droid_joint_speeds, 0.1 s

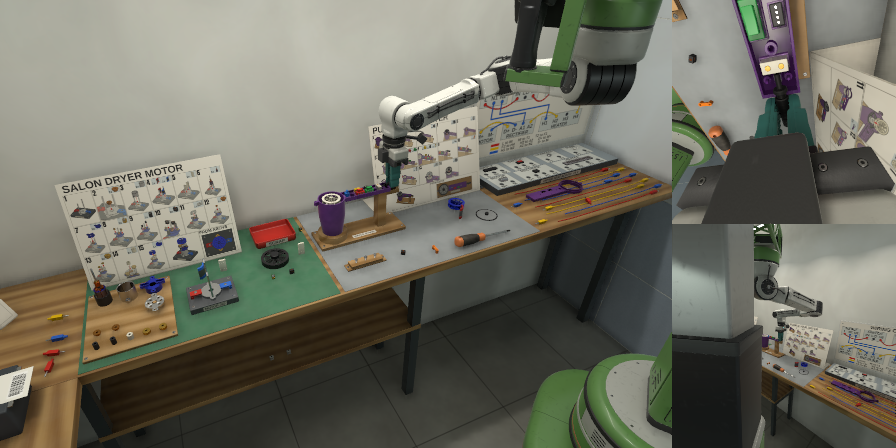R joints 56 77 -107 115 71 -81 7, 798 -44 157, 0 -1 -100, 82 -57 0, 14. Torso joints 523. Base. Camera 290 1051 793, 46 -70 -55, -84 -53 -3

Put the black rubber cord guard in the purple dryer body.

[0.00, 0.00, 0.00, 0.00, 0.00, 0.00, 0.00, 0.70, 0.000, 0.000, 0.000, 0.00]
